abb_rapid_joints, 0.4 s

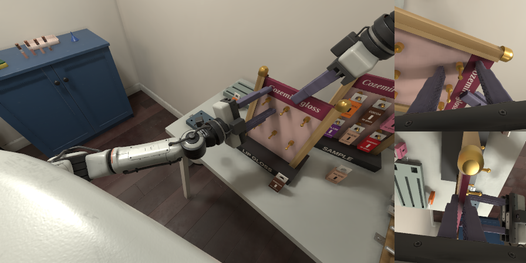R joints 96 21 -83 68 102 -78 -25, 592 -26 271, 13 40 -91, -95 31 0, 9. L joints 26 33 -51 107 -53 -22 31, 594 42 229, 86 -50 13, 15 47 87, 58. Torso joints 391. Base. Head 28 49. Camera 139 37 557, 58 31 -75, 47 -88 0
T_ROB_R: MoveAbsJ [96.2,20.9,-83.1,67.8,102.3,-78.0,-24.9], vmax, fine, tool0;
T_ROB_R: g_MoveTo 8.9;
T_ROB_L: MoveAbsJ [25.7,33.4,-51.3,106.8,-53.5,-21.5,30.6], vmax, fine, tool0;
T_ROB_L: g_MoveTo 57.7;
Set_torso [390.8];
Set_base [0.0,0.0,0.0];
Set_head [28.0,48.9];

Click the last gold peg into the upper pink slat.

T_ROB_R: MoveAbsJ [96.0,20.7,-83.0,66.8,102.5,-78.1,-25.9], vmax, fine, tool0;
T_ROB_R: g_MoveTo 0.3;
T_ROB_L: MoveAbsJ [23.8,39.2,-54.1,112.8,-56.4,-25.8,35.8], vmax, fine, tool0;
